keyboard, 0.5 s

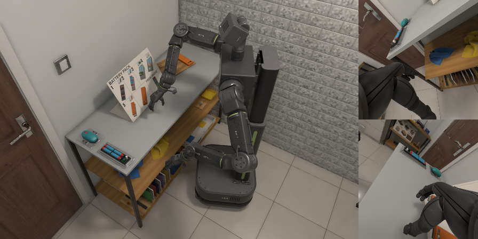R -149 1262 1262, 1 100 3, -83 3 -55, 64, tips 12 1 104, 20 77 105, 5 78 105, -8 34 56, -18 32 50. L -33 1384 912, 0 100 0, 99 0 -11, 81, tips 13 10 103, 18 -89 104, 3 -89 105, -11 -90 102, -24 -88 86. Base. Camera 2116, -1 74 67, 100 1 0

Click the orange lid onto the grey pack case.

R> d1 w1 L> r1 w1 B -58 -83 -6.7
